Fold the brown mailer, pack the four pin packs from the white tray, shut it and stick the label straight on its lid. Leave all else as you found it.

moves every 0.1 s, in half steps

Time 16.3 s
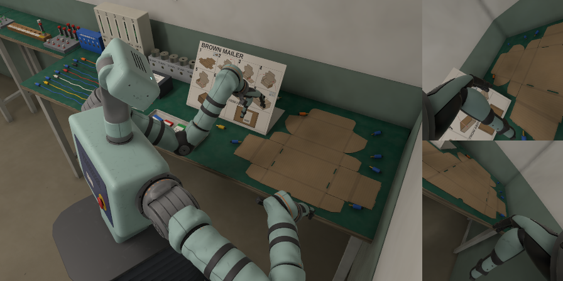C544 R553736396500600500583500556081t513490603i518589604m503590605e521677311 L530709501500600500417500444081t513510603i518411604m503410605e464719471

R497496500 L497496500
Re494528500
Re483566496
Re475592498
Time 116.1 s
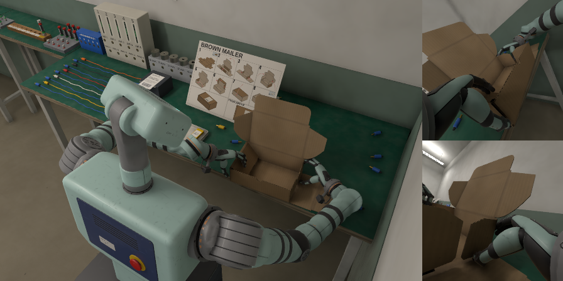C544 R574753459439561551510442581059t521509605i517581605m503580605e547729374 L511746462531595493412526462062t513497605i518425605m504419605e406706479

Rt474481493 L504498517511532506500t501474498i499516500m500510500
R493524504t475480493 L509498519511532509500t502470496i499518499m500512500
Rt476480493 L511500519509530511500t502478496
Rt477480493 L514500517509528511500t503479494i500516496m500514498
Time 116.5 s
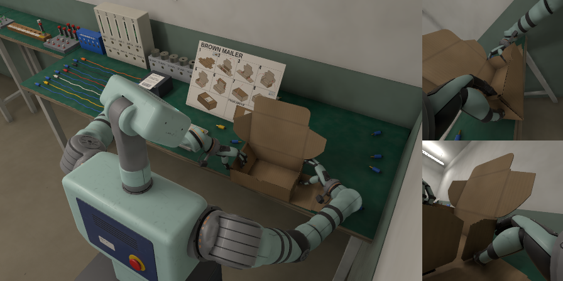C544 R574753459440561551510442581059t520509605i518581606m503580605e546729374 L511747465524597494404523486031t512479604i517440605m504430605e409694484

Rt478480494i501497500 L517502517512526511500i500515496m500514498
Rt479479494 L517504517512526511500t502488497i500507498m500508499
Rt481479495 L517508514509522513500t500496500i500498501m500497501
Rt482479495 L518512511507518518500t499499500i500495502m500493501
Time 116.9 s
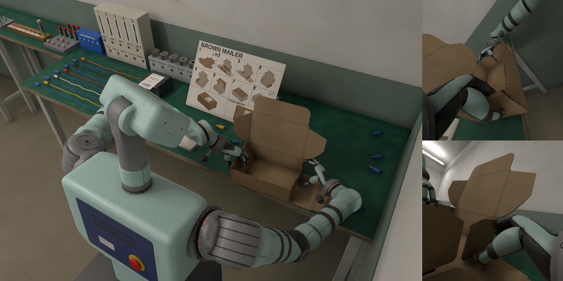C544 R574753460440561551510442581058t521509604i518580605m503580605e546729374 L513748468514599499401514505025t513479604i518445604m504437604e417682486

Rt483479495 L512518508504514520500t499499500i500495501m500493501
Rt484479495 L508522506501510520500m500498500
Rt484479495i500499500 L504524505501510520500t500498500m500501500
Rt484478495 L500524503503510519500t501500500i500499500m499502500
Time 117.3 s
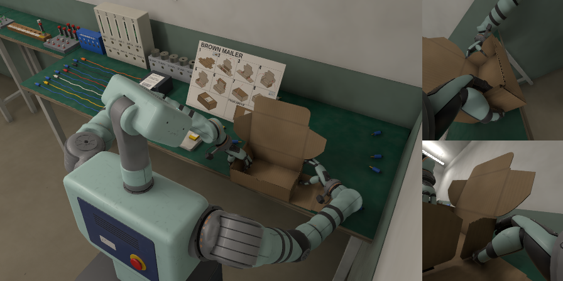C544 R574754460440561551509442581058t523509604i518579605m503580605e547729374 L514752469501600500401501513030t512480604i518441605m504433605e427675485

Rt485478495i499500500 L498514501t501500500m499504500e517492496
Ri500501500 L497504503499500496500t501499500m500499501e496498501
L495502504498500489500t501486497i499509499m500503500
Rt484478496i500501500 L493502504498500489500t503472490i499518495m500509498
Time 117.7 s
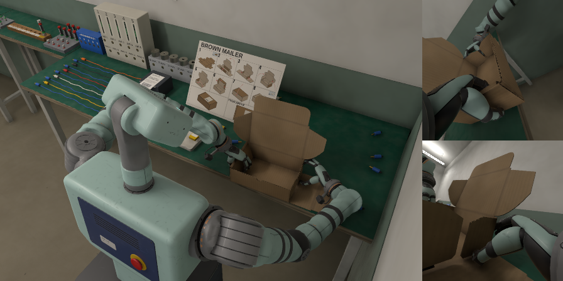C544 R574754460440561551509442581058t524509603i518580605m503580605e546729374 L514754469501600500401501516029t513478604i518440605m504434605e428675485

L493502504498500489500t505463482i499525491m500514496
Ri500501500 L495502504498500486500t505467483i499525490m500514496
L495500504498500486500t505467483i498525490m500515496
L497498500497500487500i497522491
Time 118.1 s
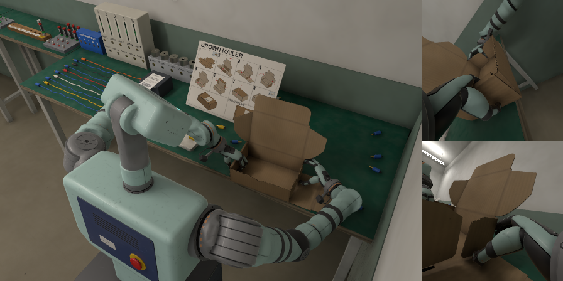C544 R574754460440561551509442581059t523509603i517581605m503580605e546729374 L512754470512599499402512516006t513467602i517452602m504446602e422679486

L502496499497500487500t503471484i499514494
L504498502498498489500i501516493m500505498
L504498502499498490500
Lm500506498
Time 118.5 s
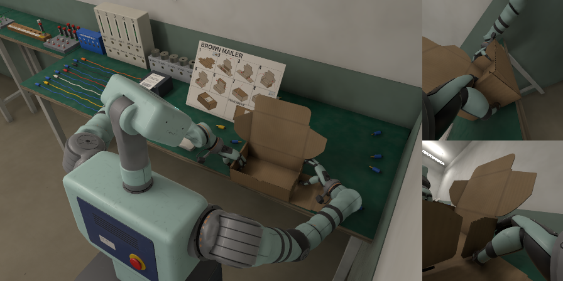C544 R574754460440561551509442581059t523509603i517581605m503580605e546729374 L512755470518598498403518515005t513466602i519452603m503445603e418683486

L506498500499500498500
hold
hold
Ri501499500
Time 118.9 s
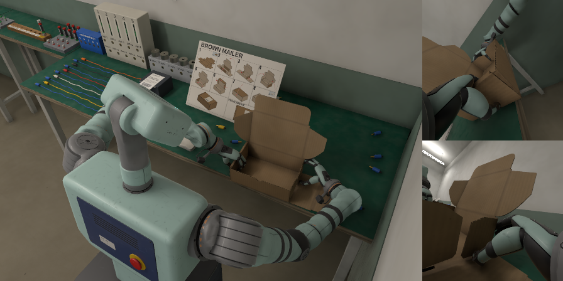C544 R574754460440561551509442581059t523509603i517581605m503580605e546729374 L512755470518598497403519515005t513466602i519452603m503445603e418682486

Le493520498
L507498499m500507497e482544495
Le477558488
Le477562483
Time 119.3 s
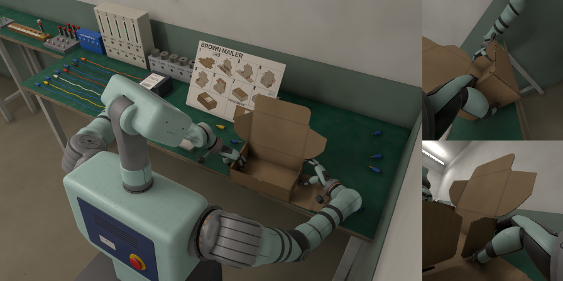C544 R574754460440561551509442581059t523509603i518580605m503580605e546729374 L512755470518598497403518515005t513466602i519452603m503446603e414690485

Le480564480
Le487546485
Ri501500500
Lt505473485m501508496
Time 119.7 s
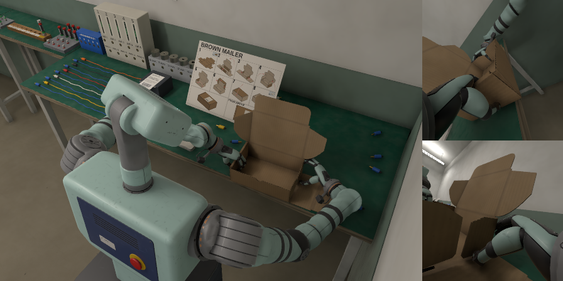C544 R574754460440561551509442581059t523509603i518580605m503580605e546729374 L512755470518598497403518515005t513467602i519452603m504446603e411699482

hold
hold
L504494499499500490500t502485494i499508497m500504498
L503494497497500481500t499500500i500501500m499500500
L503494497497500479500i500499500m499499500
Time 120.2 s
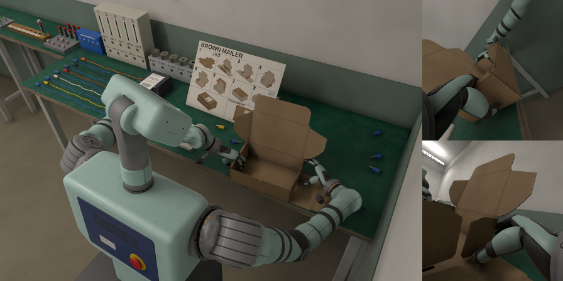C544 R574754460440561551509442581059t523509603i518580605m503580605e546729374 L512754470526596496405527515008t512469603i519452603m504445603e409700482

L503494497497500479500t500499499
L502498499
L503502500i500501500
L503504500t501500501i499496502m500497502
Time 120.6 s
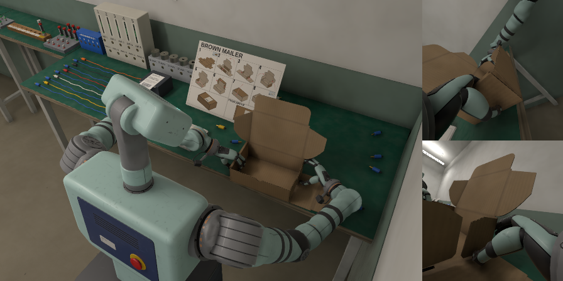C544 R574754460440561551509442581059t523509603i518581605m503580605e546729374 L512754469533594495407533515012t512472603i519451603m504445603e406703481

L503506500t502494499i498500501m500499502
L501508502t503486496i498506498m500502500
L500508500t503484494i499509496m500505498
Lt502488496i500505498m500503499
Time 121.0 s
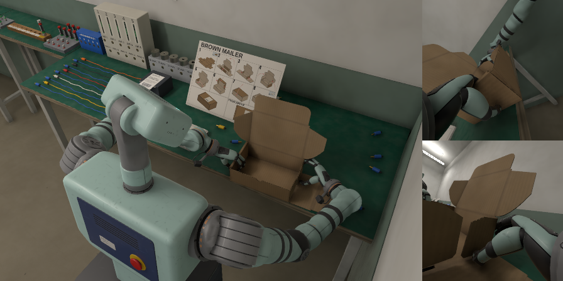C544 R574754460440561551509442581059t523509603i518581605m503580605e546729374 L512755469533594496407533515009t511471603i517453603m504446603e406703481

Lt502491497i500501500m500501500
Lt502492498i500499501m500499501
Ri500500501 Lt502493498
Lt502494498i500499500m500499500
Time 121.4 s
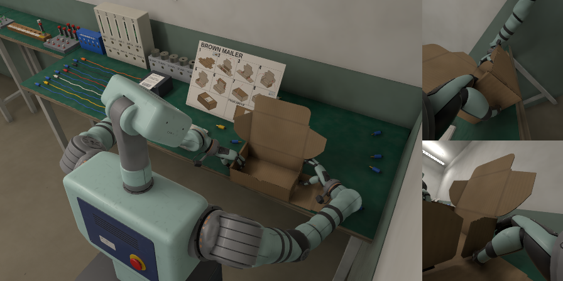C544 R574754460440561551509442581059t523509603i518582606m503580605e546729374 L512755469532594496407533515011t511471603i517451604m504445604e406703481

L503506500498500501500t502490497i500503499m500501499
L503506500501498513500t504478491i500511496m500506498
Ri501498500 L506504500501496523500t506468482i499518491m500510496
L507502502502496527500
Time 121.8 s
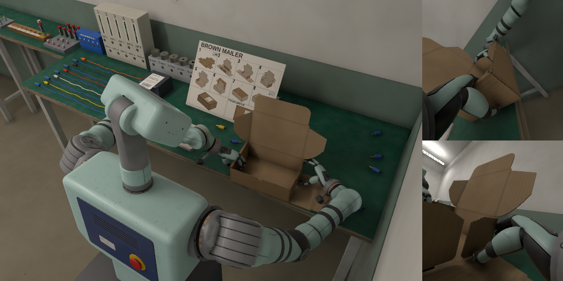C544 R574754460440561551509442581059t523509603i518581606m503580605e546729374 L512755470521598497403521514005t511467602i519453603m503447603e409701481

Ri501498500 L507500502504496529500t506470483i498517491m500510496
L507498502505496530500
R494514500 L505498503504496529500
R503498497 Li498516492m501509497
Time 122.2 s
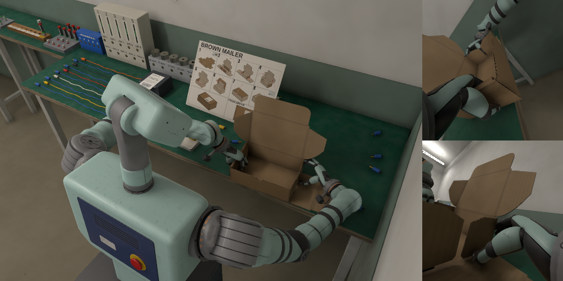C544 R574754460440561551509442581059t523509603i518580606m503580605e546729374 L512755470501600500401501512005t511468603i518454603m503447603e418695483

R511484488502504496500i500499500
R515478466501516489500
R512478444501528486500t491486497 L498500504501500502500
R504474438501532486500t493490497i500501500 L491500511501504502500
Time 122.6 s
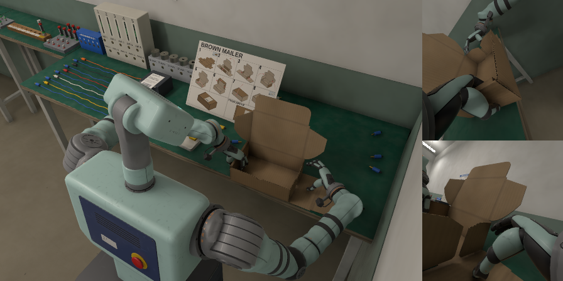C544 R577749452453566558517442580077t510490601i518580606m503580605e542736364 L512755471500600501401500512004t511467603i519454603m504447603e418694483

R496470440499532487500t496493498 L480500517500506500500
R488470441503530492500t503505503 L476500521500508500500
R484472442506528498500t503509504 L474500522500508500500
R484474442504526499500t503510504 L477500523500508500500
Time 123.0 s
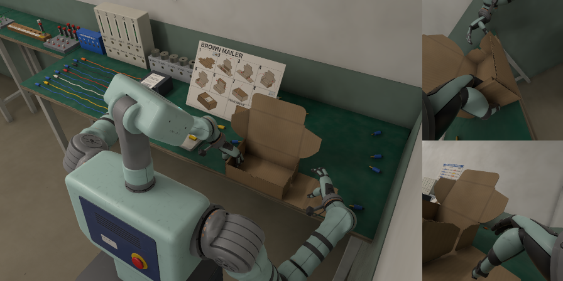C544 R576743439471568568532440573074t511494603i518581606m503580605e530743349 L508755475501600500402501519004t511467603i519454603m504447603e415693484

R486478441506524500500t502507502i500499500m500499500e455514439 L477500523500508503500
R488490441508516503500t502506502i500497500m500498500 L476500521500508503500
R491500441510508505500t501502500i500501500m500499500 L479500518500508500500
R491504441510506505500i500500499e478498442 L483500514500508500500
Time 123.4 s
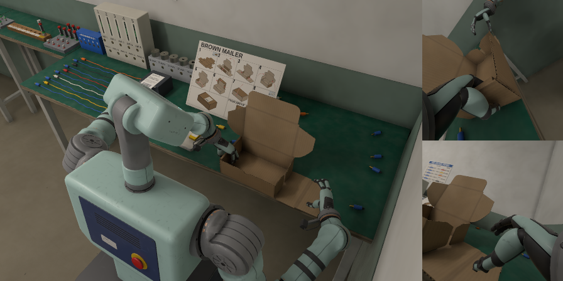C544 R574742426478563574541437566068t513499605i518580606m503579605e521746336 L504755480500600500403500525004t511467603i519453603m504447603e411693484

R490506443508506506500m500501500e477496440 L489500509500506500500t507473485i498514493m500508497
R488510444508506506500i500499500e465498456 L494504502t508471483i498516492m500509496
R488512450508506506500e466496461 L496508501t508470482i498517491
R488510462508506506500e475496466 L496512501
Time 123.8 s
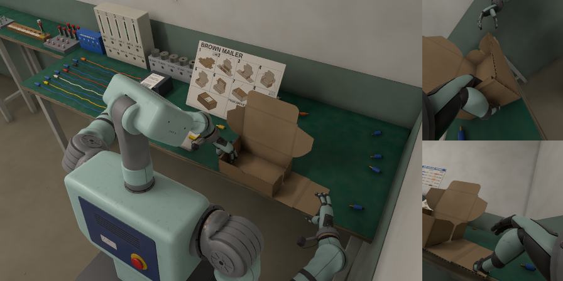C544 R572744415479557579547435559068t513499604i518580605m503580605e514745325 L503755480501600500404501527004t511467603i519453603m504447603e410693484

R495506476508506506500e483498478 L496514498
R496502490e491500489 L496514498500500503500
hold
hold
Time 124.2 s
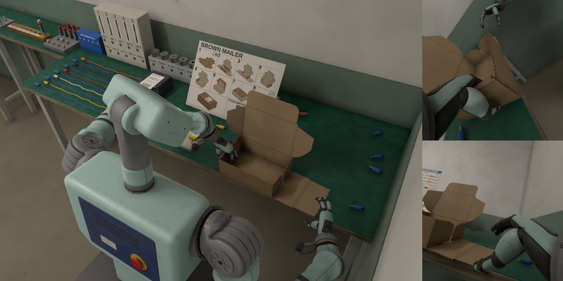C544 R571745412480555581550434557068t513499604i518579605m503580605e512744322 L503755480501600500404501527004t511467602i519454603m504447603e411693484

R500498500 L494506500t507470482i497516492m500508498
L496498498
L493498495501504502500
L492500494500506500500
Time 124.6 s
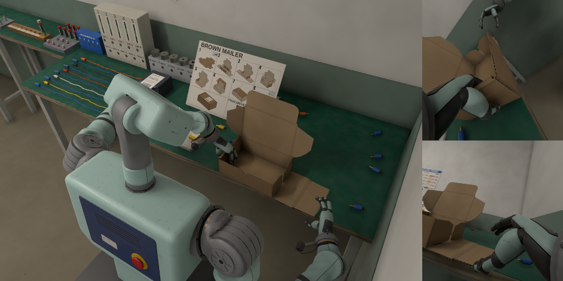C544 R572745413480555581550434557068t513499604i518579605m503580605e512745322 L502755480500600501404500529004t511467602i519453603m504447603e410693485

L492500491500506500500
L491500489500506500500
L492500491500506500500
L496500495498504501500
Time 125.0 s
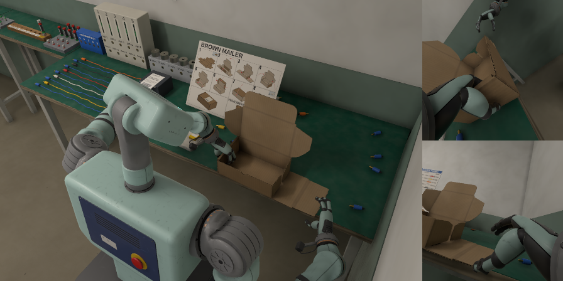C544 R571745412480555581550434557068t513499604i518579605m503580605e512744321 L501755479501600500405501533004t512467602i519453603m504448603e409693484

L499504496
L499508496501502502500
L497512497
L497516497
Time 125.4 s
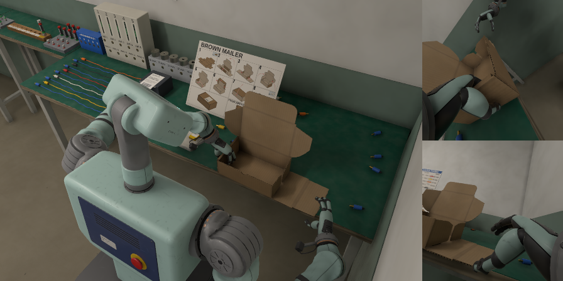C544 R571745412480555581550434557068t513499604i518579605m503580605e512744322 L501755479501600501406500533004t512467602i519453603m504448603e410693484

hold
hold
R498520523499500498500e511498504
R497542540496500498500e515502514
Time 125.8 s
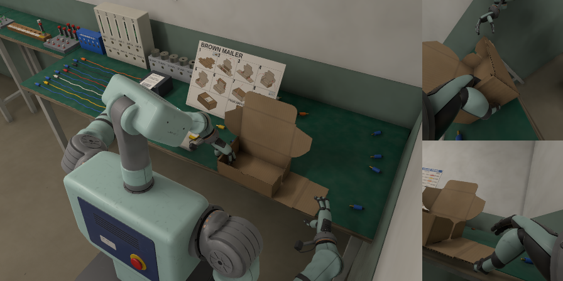C544 R571747414480555581549434557068t513499604i518579605m503580605e513744322 L501755479501600501406500533004t512467602i519453603m504448603e410694484

R498554534494500500500
R498556525494498500500e507504518
R501544513494498500500e514498501
R501530504494500500500e510498496
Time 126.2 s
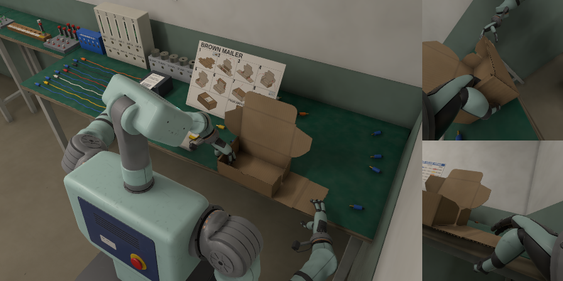C544 R571759420479558578548436560068t513499604i518579605m503580605e515745325 L501755479501600501406500533004t512467602i519453603m504448603e410694484

R500520500
R500512500
R500508500
R499508498
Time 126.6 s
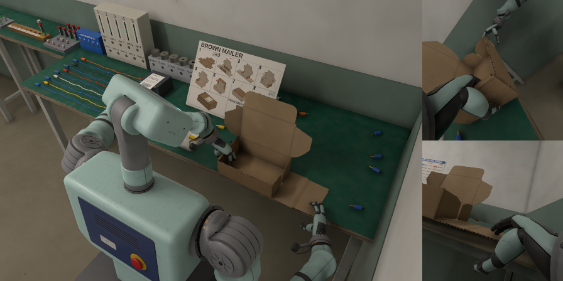C544 R571762420480559578548437561069t513499604i518579605m504581605e515745326 L501755479501600501406500533004t512467602i519453603m504448603e410694484

R495506494
R491502489
R490500485m499495500
R488500484
